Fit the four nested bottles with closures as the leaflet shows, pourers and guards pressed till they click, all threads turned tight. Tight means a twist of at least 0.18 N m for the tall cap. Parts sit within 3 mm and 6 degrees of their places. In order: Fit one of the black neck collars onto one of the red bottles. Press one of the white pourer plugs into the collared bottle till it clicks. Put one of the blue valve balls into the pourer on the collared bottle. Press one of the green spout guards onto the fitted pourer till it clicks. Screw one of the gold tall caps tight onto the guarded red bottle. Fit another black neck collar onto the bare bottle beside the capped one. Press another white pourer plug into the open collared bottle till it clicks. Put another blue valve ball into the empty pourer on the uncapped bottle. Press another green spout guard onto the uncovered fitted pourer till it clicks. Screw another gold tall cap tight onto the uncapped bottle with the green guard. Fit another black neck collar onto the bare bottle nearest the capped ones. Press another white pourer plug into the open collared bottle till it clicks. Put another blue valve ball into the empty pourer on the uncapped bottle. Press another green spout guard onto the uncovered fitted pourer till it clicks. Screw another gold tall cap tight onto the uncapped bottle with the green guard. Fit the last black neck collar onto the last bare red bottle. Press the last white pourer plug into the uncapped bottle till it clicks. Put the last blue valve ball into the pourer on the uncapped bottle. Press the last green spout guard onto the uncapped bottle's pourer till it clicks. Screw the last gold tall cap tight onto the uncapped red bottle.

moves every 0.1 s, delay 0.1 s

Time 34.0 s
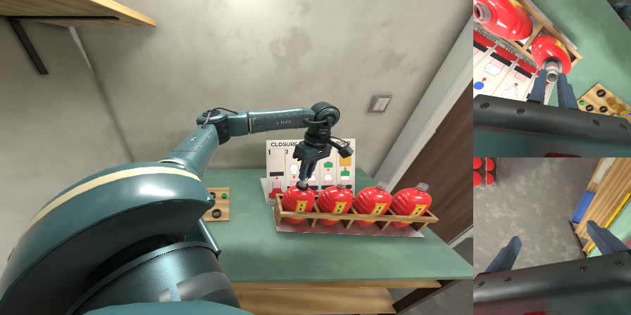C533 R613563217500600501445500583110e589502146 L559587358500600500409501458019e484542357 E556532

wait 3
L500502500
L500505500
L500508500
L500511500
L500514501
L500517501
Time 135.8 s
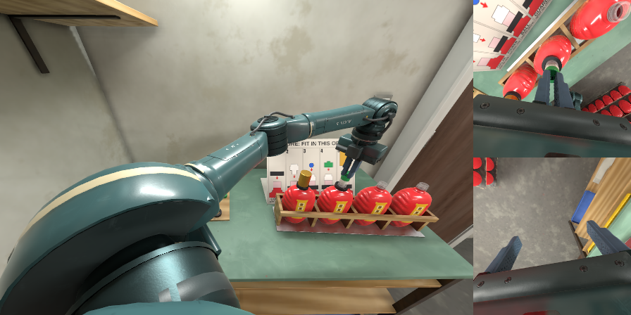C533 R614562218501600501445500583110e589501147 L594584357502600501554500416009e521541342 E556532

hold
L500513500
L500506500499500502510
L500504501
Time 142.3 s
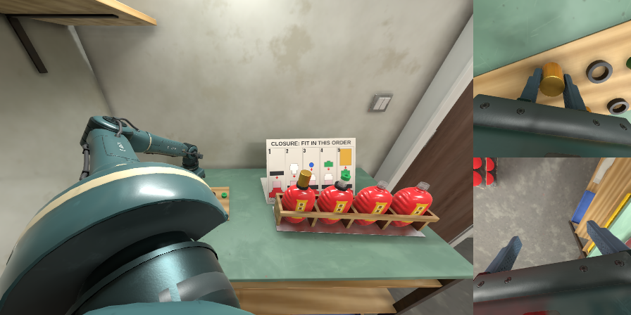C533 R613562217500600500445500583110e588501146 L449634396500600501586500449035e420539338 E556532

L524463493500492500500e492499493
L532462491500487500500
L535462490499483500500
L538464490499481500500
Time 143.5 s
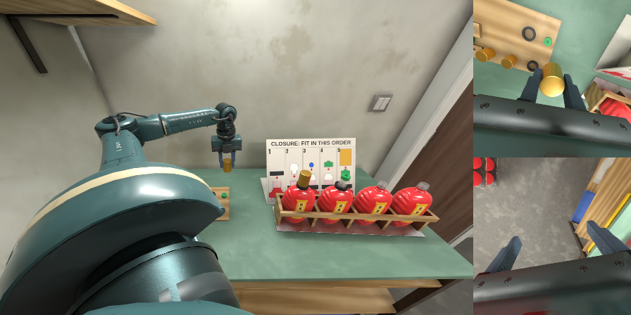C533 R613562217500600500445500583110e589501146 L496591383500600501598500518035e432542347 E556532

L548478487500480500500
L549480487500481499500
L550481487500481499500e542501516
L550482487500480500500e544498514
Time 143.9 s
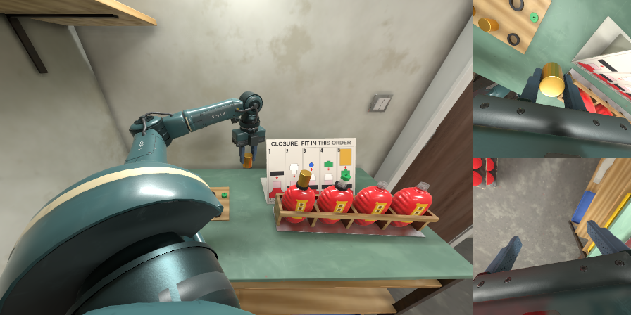C533 R613562217500600500445500583110e589501146 L513583378500600501591500541035e444544352 E556532

L550484486500480500500
L551486486500480500500
L552487486500481500500
Re500501500 L552490486500481499500e548491501
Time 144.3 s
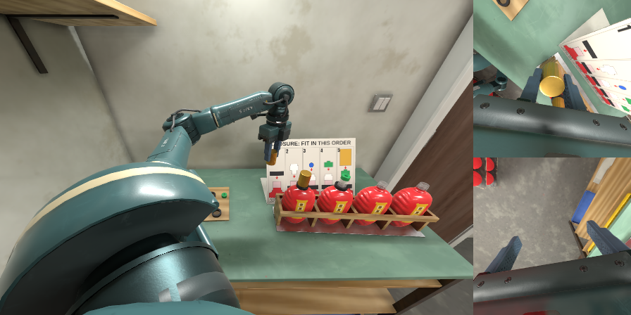C533 R613562217500600500445500583110e589501146 L537576372500600500573500568035e470543358 E556532

L551492486500480499500e547486498
L551492486500480500500
L552494486500481500500
L553496486501481500500
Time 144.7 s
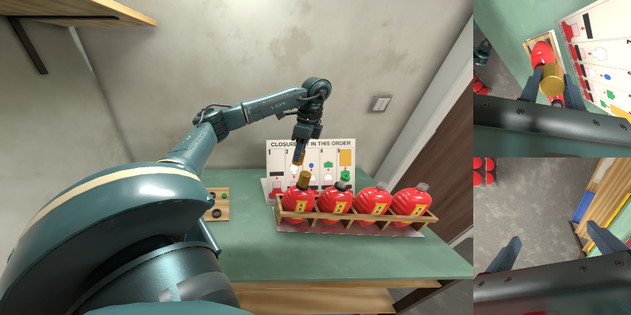C533 R614563217500600501445500583110e589502146 L559573366500600500551500586035e491540355 E556532

L553497486501481499500
L553498486500481499500
L551500486500481499500
L544501488501484500500
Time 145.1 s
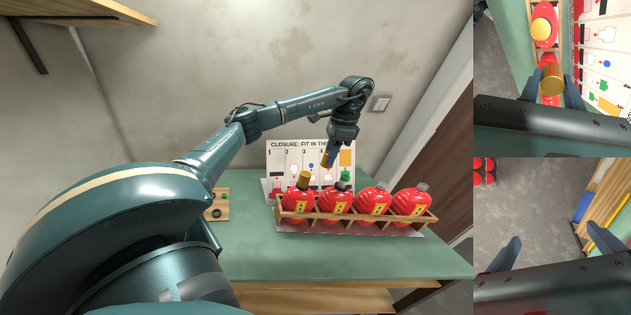C533 R613563217500600500445500583110e589501146 L581571360500600500525500597035e513537346 E556532

L533502491501489500500
L518505496500494499500
L506508499
hold
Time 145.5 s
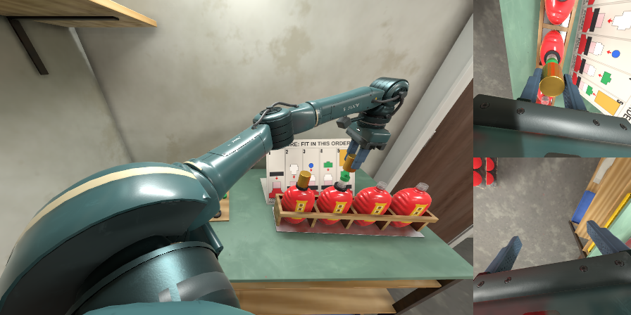C533 R613563217500600501445500583110e589502146 L593573357500600500511500599035e522536339 E556532

L500502500
hold
hold
hold
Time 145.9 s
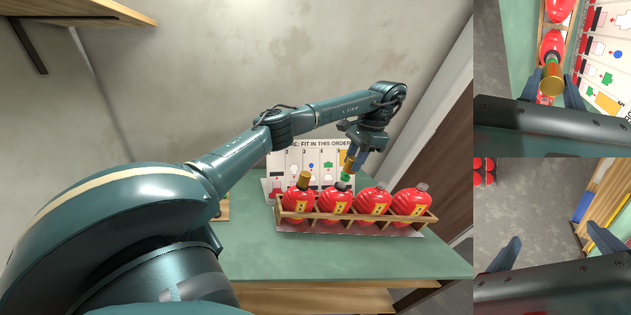C533 R613563217500600501445500583110e589502146 L593574357500600500511500599035e522536339 E556532

L499502500
L499504500
L500506500
L500506500
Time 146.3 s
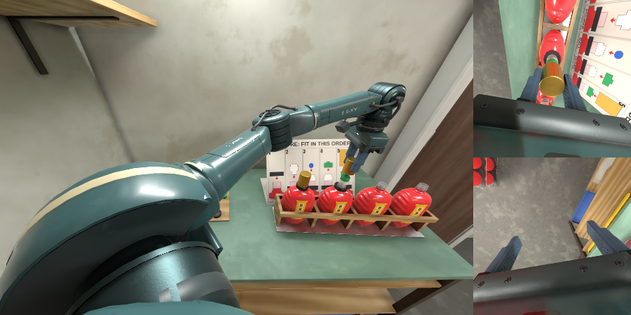C533 R613563217500600501445500583110e589502146 L593576357501600500511500599035e521537340 E556532

L500506500
L500505500
L500505500
L500505500
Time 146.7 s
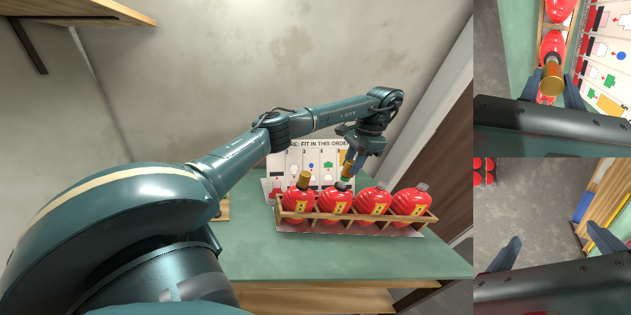C533 R613563217500600501445500583110e589502146 L593578357500600500511500599035e521538340 E556532

L500505500
L500505500
L500506500
L500506500
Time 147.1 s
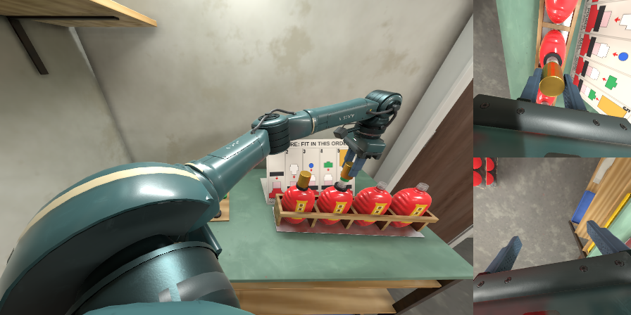C533 R613563217500600501445500583110e589502146 L593580357500600500511500599035e521539340 E556532

L500505500
L499505500
L499505500
L500505501
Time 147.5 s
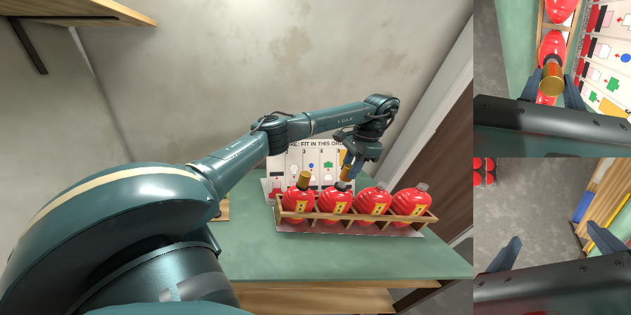C533 R613563217500600501445500583110e589502146 L593582357500600500511500599035e520541341 E556532

L501505500
L500506500
L500506500
L500505500
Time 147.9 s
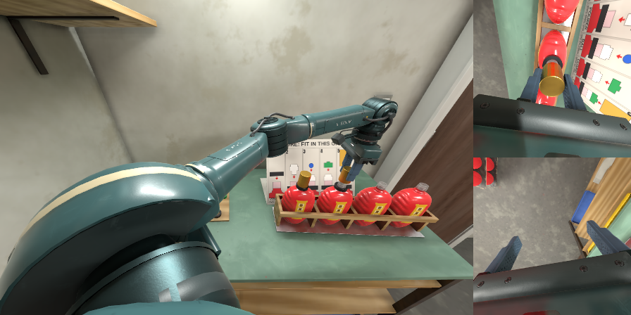C533 R613563217500600501445500583110e589502146 L593585357500600500511500599035e520542341 E556532

L500505500
L500505500
L500505500
L500505500
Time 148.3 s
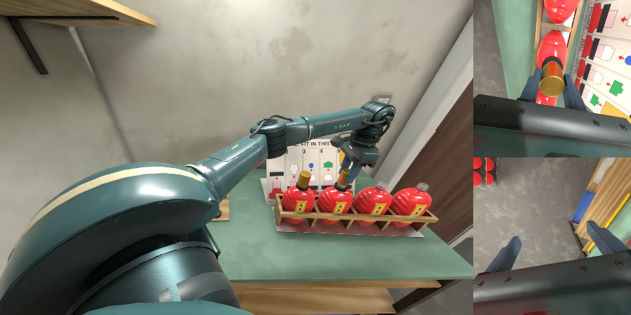C533 R613563217500600501445500583110e589502146 L593587357500600500511500599035e520543341 E556532

L500505500
L500505500
hold
L500502500
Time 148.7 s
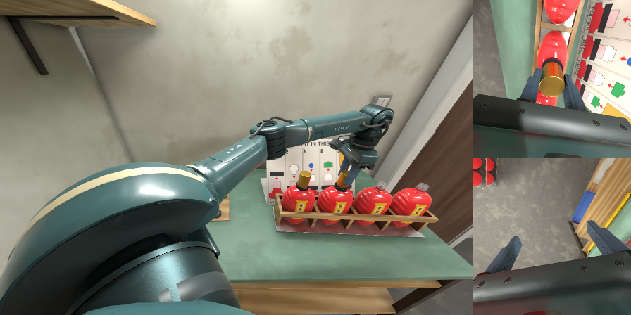C533 R613563217500600501445500583110e589502146 L593588357500600500511500599035e520544341 E556532

hold
hold
L500500500
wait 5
L500501500500523500500
L500502500500546500500
L500502500500557500500
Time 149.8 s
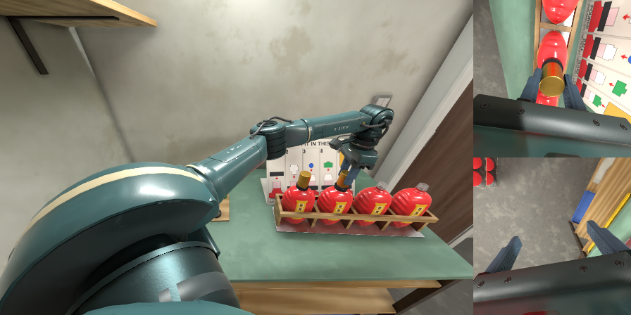C533 R613563217500600501445500583110e589502146 L593588357500600500532500595035e520544341 E556532

L500502500500557500500
L500502500500557500500
L500502500500557500500
L500502500500557500500
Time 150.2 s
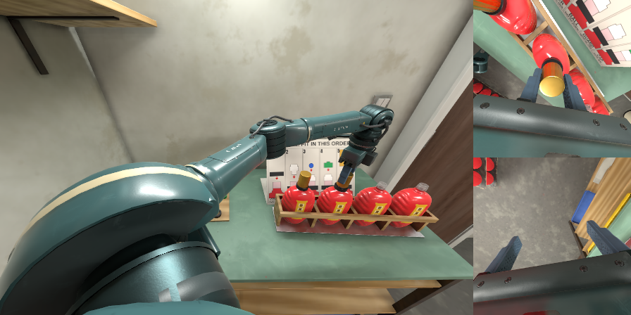C533 R613563217500600501445500583110e589502146 L593589357501600500587499550035e520543342 E556532

L500502500500557500500
L500502500500557500500
L500502500500557500500
L500502500500557500500
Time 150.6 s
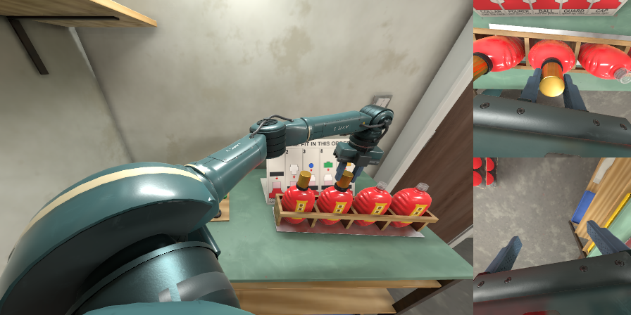C533 R613563217500600501445500583110e589502146 L593589357501600500592499460035e520543342 E556532

L500502500500557500500
L499502500500557500500
L499502501500557500500
L500502501500557500500
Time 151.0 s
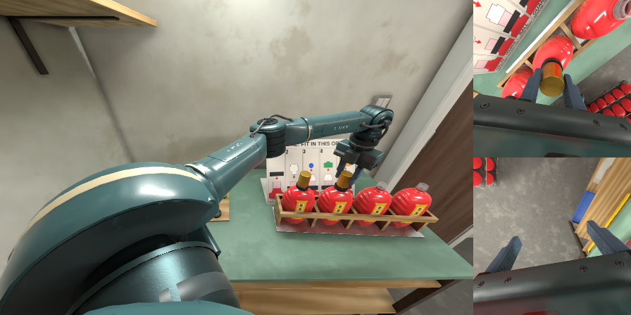C533 R613563217500600501445500583110e589502146 L593589357501600500543500410035e519542342 E556532

L500502501500557500500
L500502500501557500500
L500502500501558500500
L500502501500558500500
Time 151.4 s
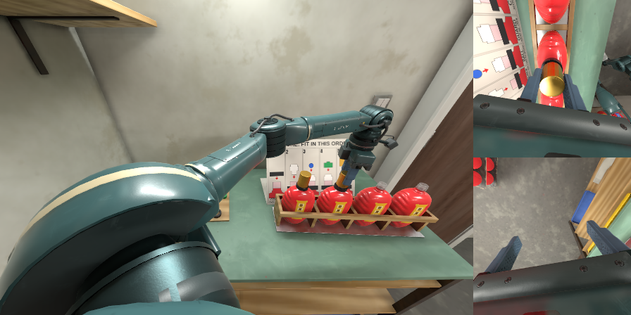C533 R613563217500600501445500583110e589502146 L593589357501600500453500412035e519542342 E556532

L500502501500557500500
L500502501500557500500
L500502501501557500500
L500502501500557500500
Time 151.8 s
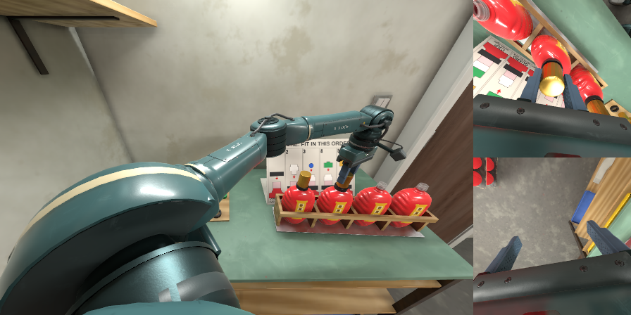C533 R613563217500600501445500583110e589502146 L593589357500600500403500475035e520542342 E556532

L500502501500557500500
L500502501500557500500
L500502501500557500500
L500502501500557500500
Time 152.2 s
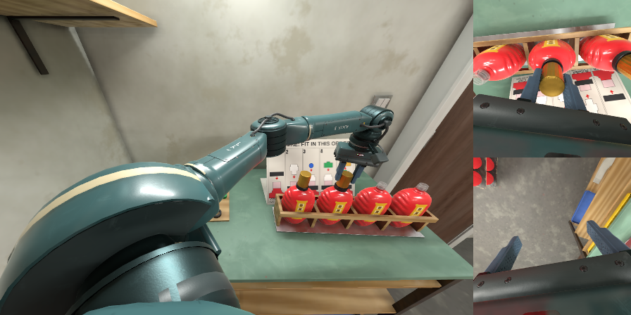C533 R613563217500600501445500583110e589502146 L593589357500600500416500555035e520541342 E556532

L500502500500553500500
L500502500500534500500
L500502501500510500510
L500501501500479500509
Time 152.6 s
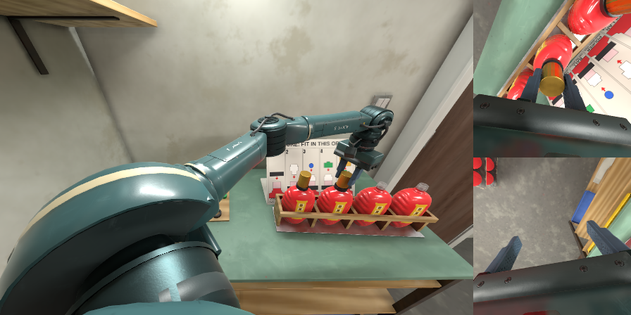C533 R613563217500600501445500583110e589502146 L593589357500600500462500593035e520541342 E556532

L500501500500456500500
L500499500500445500500
L500499500500443500500
L500500500500443500500
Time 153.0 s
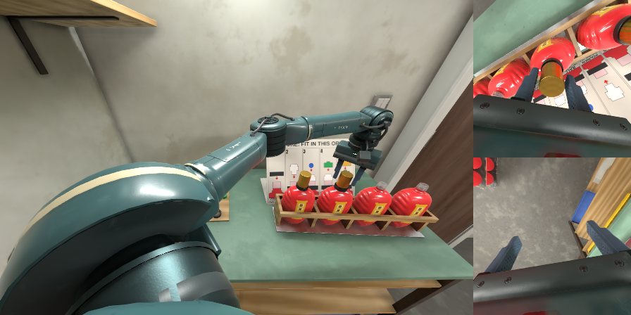C533 R613563217500600501445500583110e589502146 L593589357500600500416500554045e520541341 E556532

L500500500500443500500
L500500500500442500500
L500500500500442500500
L500500500500443500500
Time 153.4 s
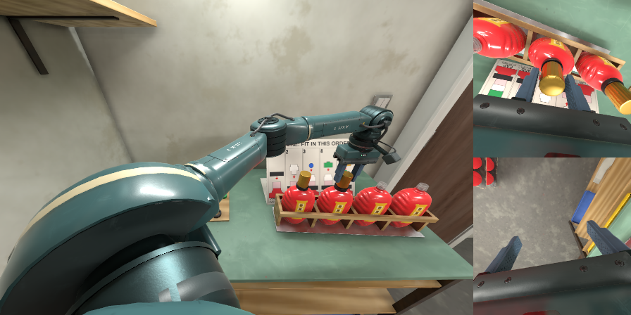C533 R613563217500600501445500583110e589502146 L593589357500600500404500474044e520542341 E556532

L500500500501443500500
L500500500501443500500
L500500500500443500500
L500500500500443500500
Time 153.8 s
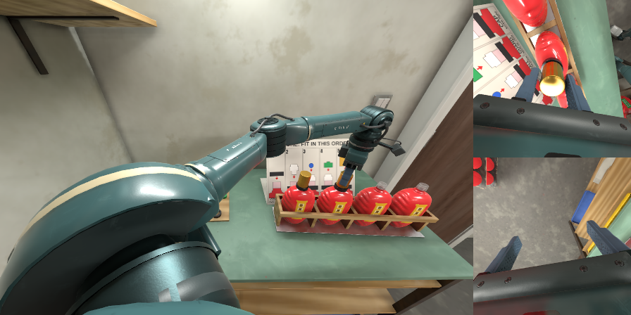C533 R613563217500600501445500583110e589502146 L593589357500600501454501411044e520542342 E556532

L500501500500443500500
L500500500500443500500
L500500500500443499500
L500500500500443500500
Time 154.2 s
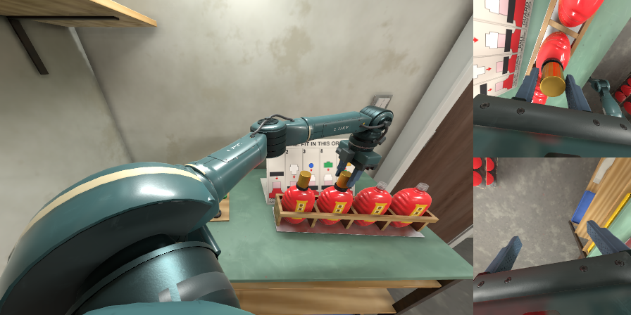C533 R613563217500600501445500583110e589502146 L593589357500600500534500406044e519542342 E556532

L500500500500443500500
L501500500500443500500
L500500500500443500500
L500500500500442500500
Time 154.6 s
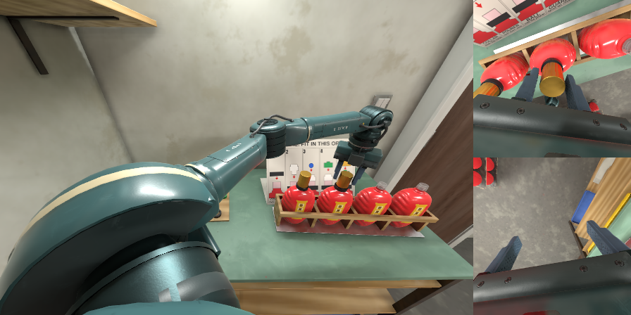C533 R613563217500600501445500583110e589502146 L593589357501600500588500452044e519543342 E556532

L500500500500443500500
L500500500500443500500
L500500500500443500500
L500500500500443500500
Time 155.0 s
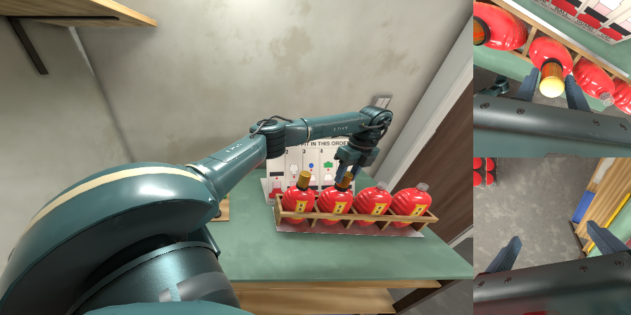C533 R613563217500600501445500583110e589502146 L593589357501600500591499542044e519543342 E556532

L500500500500443500500
L500500499500443500500
L500500499500446500500
L500500500500465500500
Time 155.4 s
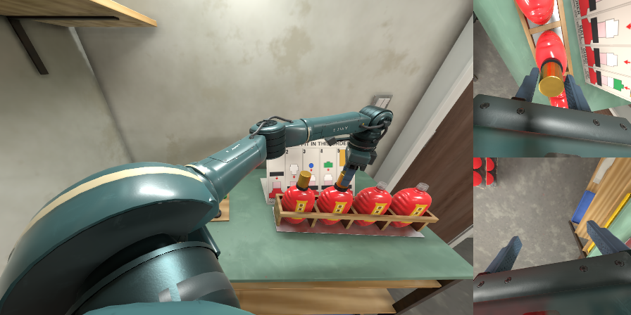C533 R613563217500600501445500583110e589502146 L593589357501600501531499595044e519544342 E556532

hold
hold
L500500500500500500486
hold
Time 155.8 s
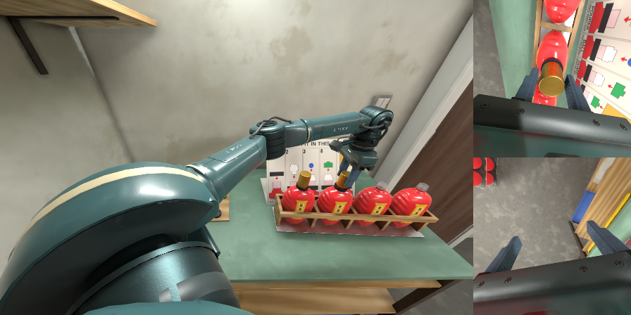C533 R613563217500600501445500583110e589502146 L593589357501600501511499599044e519544342 E556532

hold
hold
hold
hold
L500501500500523500500
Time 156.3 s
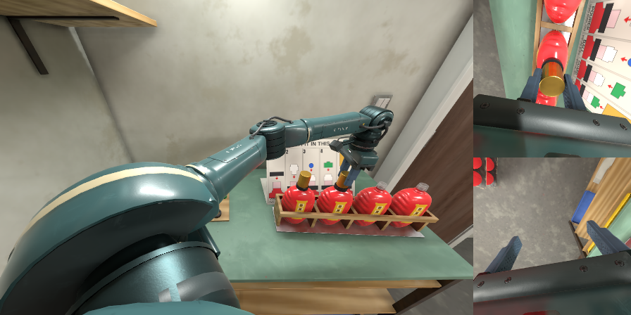C533 R613563217500600501445500583110e589502146 L593589357501600501510499599035e519544342 E556532

L500501500500546501500
L500501500500557501500
L499501500500557501500
L499501500500557500500
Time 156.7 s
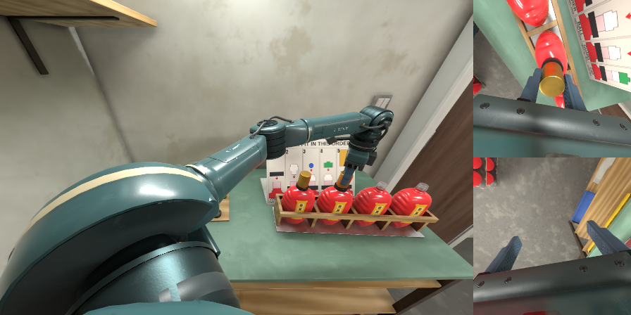C533 R613563217500600501445500583110e589502146 L593589357501600501574499567035e519543342 E556532

L500501500500557501500
L500501500500557501500
L500501500500557500500
L500501500500558500500
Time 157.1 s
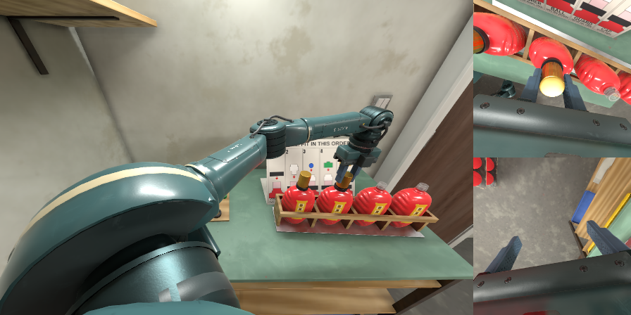C533 R613563217500600501445500583110e589502146 L593589357501600500600499491035e519543342 E556532

L500501500500558500500
L500501500500558500500
L500501500500557500500
L500501500500557500500
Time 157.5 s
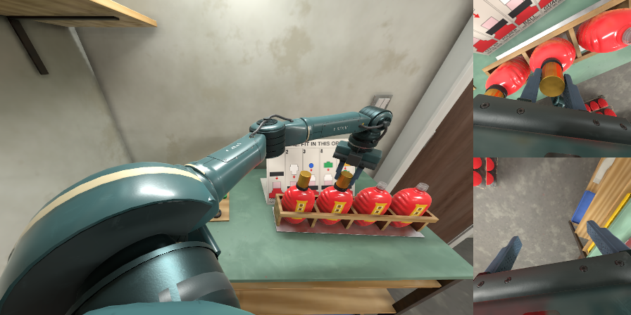C533 R613563217500600501445500583110e589502146 L593590357501600500560499420035e519543342 E556532

L500501500501557500500
L500501500501557500500
L500501501500557500500
L500501501500557500500
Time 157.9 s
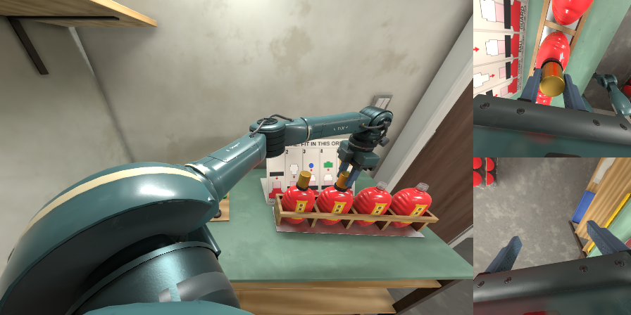C533 R613563217500600501445500583110e589502146 L593590357501600500482500402035e519542342 E556532

L500501500501558500500
L500501500501558500500
L500501501500557500500
L501501501500557500500
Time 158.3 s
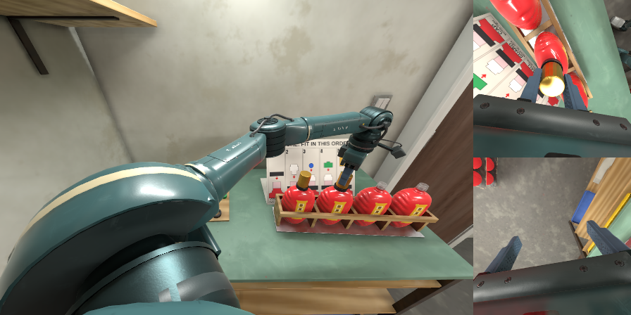C533 R613563217500600501445500583110e589502146 L593590357500600500421500438035e519542342 E556532

L501501500500558500500
L500501500500557500500
L500501500500557500500
L500501500500557500500
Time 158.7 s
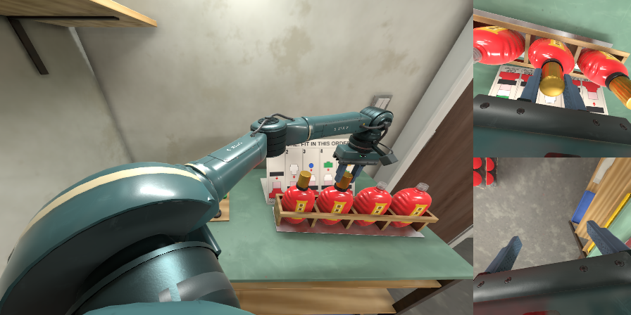C533 R613563217500600501445500583110e589502146 L593590357500600500404500526035e520542341 E556532

L500501500500557500500
L500501500500558500500
L500501500500554500500
L500501500500534500500
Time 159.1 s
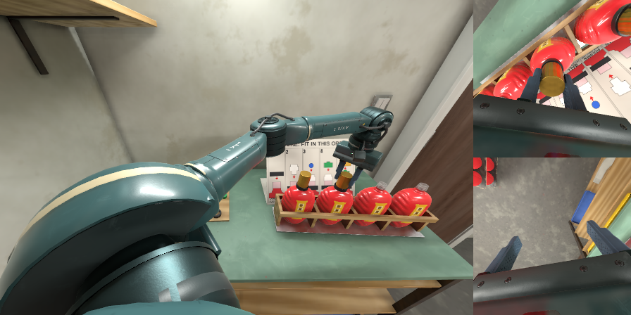C533 R613563217500600501445500583110e589502146 L593590357500600501453500588035e519541342 E556532

L500501500500509500510
L500501500500481500509
L500500500500460500500
L500499500500449500500
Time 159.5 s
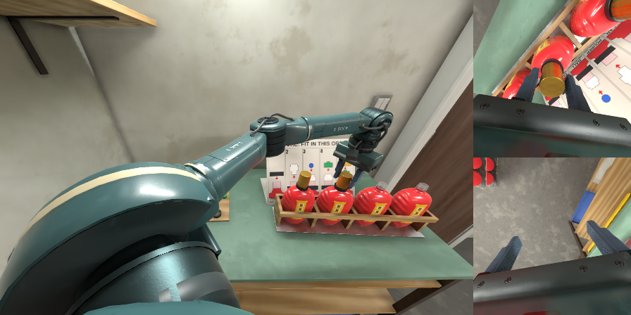C533 R613563217500600501445500583110e589502146 L593590357500600501438500578044e519542342 E556532

L500500500500447499500
L500500500500447499500
L500500501500447500500
L500500500500447500500
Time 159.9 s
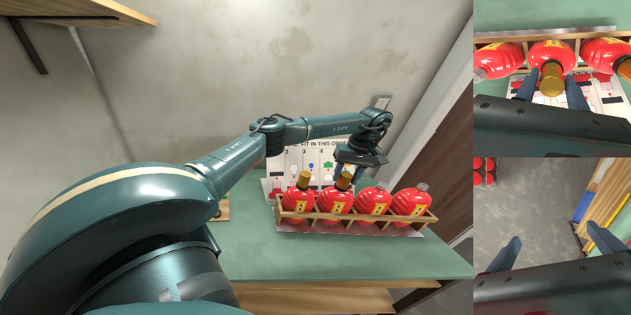C533 R613563217500600501445500583110e589502146 L593590357500600501401500513044e519542342 E556532

L501500500500447500500
L500500500500448500500
L500500500500447500500
L500500500500447500500
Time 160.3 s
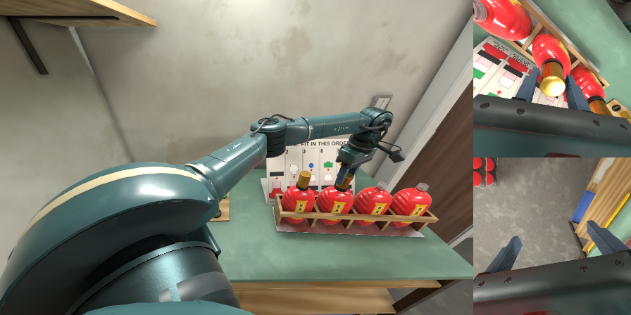C533 R613563217500600501445500583110e589502146 L593590357500600500419500441044e520542341 E556532

L500500500500447499500
L500500500500447499500
L500500500500447500500
L500500500500447500500
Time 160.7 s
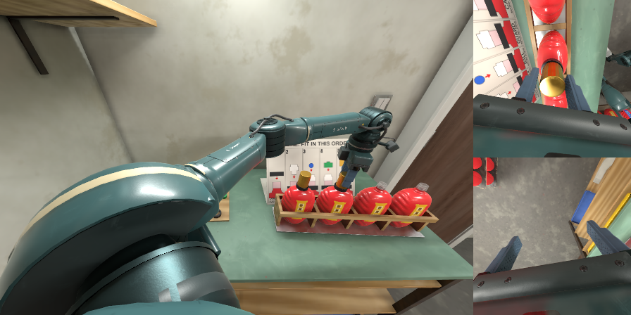C533 R613563217500600501445500583110e589502146 L593590357501600500483500401044e519542342 E556532

L500500500500451500500
L500500500500468500500
L500500500
hold
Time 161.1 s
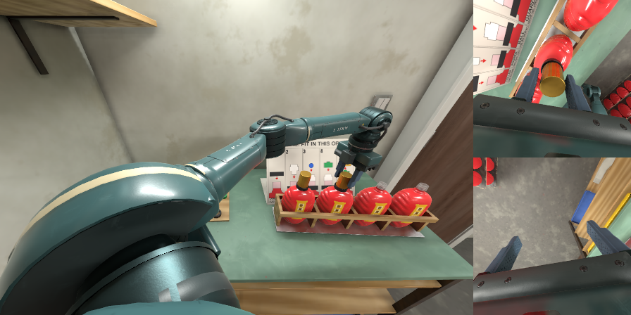C533 R613563217500600501445500583110e589502146 L593590357501600500530500405044e519543342 E556532

L500500500500500500486
hold
hold
hold
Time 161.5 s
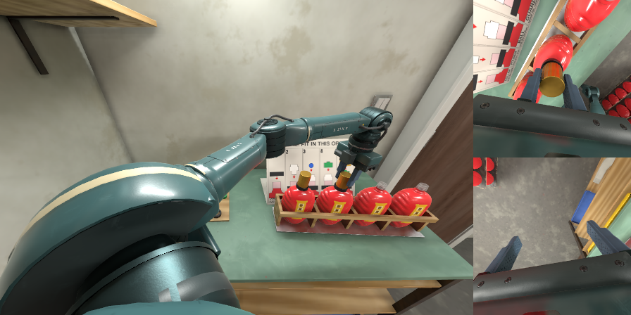C533 R613563217500600501445500583110e589502146 L593590357500600500530500405035e519543342 E556532

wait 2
L500500500500516500500
L500500500500531500500
L500500500500535500500
L500500500500532500500
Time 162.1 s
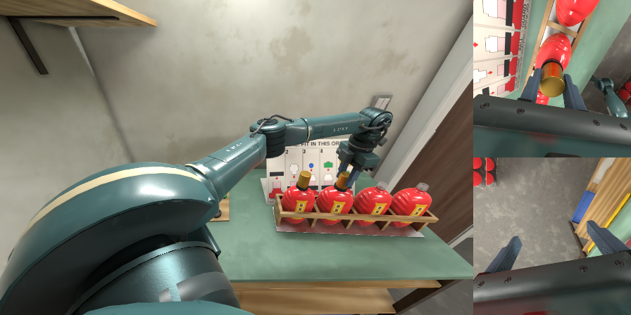C533 R613563217500600501445500583110e589502146 L593590357501600500497500400035e519542342 E556532

L500500500500530500500
L500501500500530500500
L500501500500530500500
L500501500500530500500
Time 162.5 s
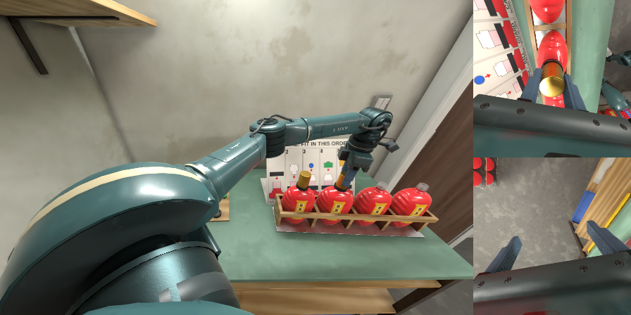C533 R613563217500600501445500583110e589502146 L593590357501600500454501411035e519542342 E556532

L500501500500530500500
L500501500500530500500
L500501500500530500500
L500501500500530500500
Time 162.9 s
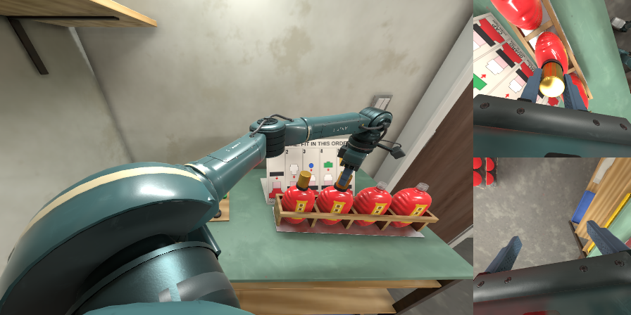C533 R613563217500600501445500583110e589502146 L593590357501600500421501439035e519542342 E556532

L500501500500530500500
L500500500500499500500
hold
hold
